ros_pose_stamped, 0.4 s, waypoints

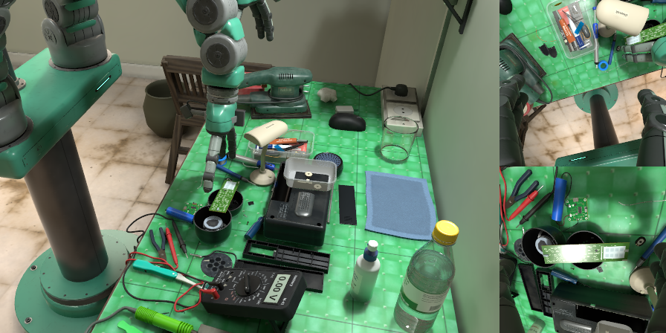R 609 -256 93, -3 -24 -97, -2 97 -24, 126, tips 0 -87 138, 12 86 140, -12 86 140. L 628 -53 282, 0 0 -100, -39 -92 0, 126, tips 0 75 145, 12 -74 147, -12 -74 147. Camera 811 -951 657, -15 78 -61, 98 19 0
right_pose: {position: {x: 0.6090, y: -0.2560, z: 0.0928}, orientation: {x: 0.010, y: -0.992, z: 0.123, w: 0.014}}
right_gripper: {position: 0.1261}
right_thumb: {thumb_x: 0.0000, thumb_y: -0.0869, thumb_z: 0.1377}
right_index: {index_x: 0.0115, index_y: 0.0858, index_z: 0.1396}
right_middle: {middle_x: -0.0115, middle_y: 0.0858, middle_z: 0.1396}
left_pose: {position: {x: 0.6281, y: -0.0535, z: 0.2824}, orientation: {x: -0.981, y: 0.196, z: 0.000, w: 0.000}}
left_gripper: {position: 0.1261}
left_thumb: {thumb_x: 0.0000, thumb_y: 0.0752, thumb_z: 0.1454}
left_index: {index_x: 0.0115, index_y: -0.0741, index_z: 0.1465}
left_middle: {middle_x: -0.0115, middle_y: -0.0741, middle_z: 0.1465}

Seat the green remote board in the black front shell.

right_pose: {position: {x: 0.6140, y: -0.2583, z: 0.0804}, orientation: {x: 0.010, y: -0.992, z: 0.122, w: 0.013}}
right_thumb: {thumb_x: 0.0000, thumb_y: -0.0868, thumb_z: 0.1377}
right_index: {index_x: 0.0115, index_y: 0.0862, index_z: 0.1394}
right_middle: {middle_x: -0.0115, middle_y: 0.0862, middle_z: 0.1394}
left_pose: {position: {x: 0.6285, y: -0.0540, z: 0.2823}, orientation: {x: -0.981, y: 0.196, z: 0.000, w: 0.000}}
